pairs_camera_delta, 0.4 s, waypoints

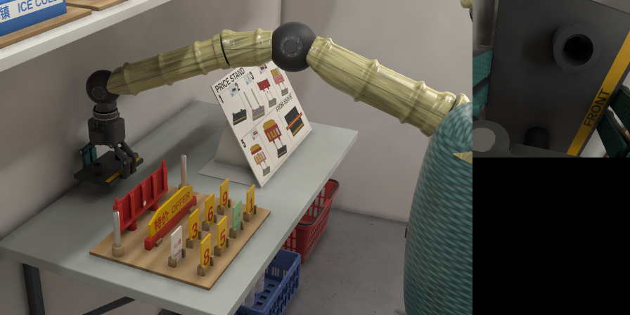R -333 33 1753, -2 90 44, 91 20 -37, 110. Base. Camera 866, 2 -89 -45

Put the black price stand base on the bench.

position x=+10 y=-15 z=-13 rotation rx=+0.5 ry=-0.7 rz=+0.1 grip=-10 | base forward=+0 left=+0 turn_left=+0.0
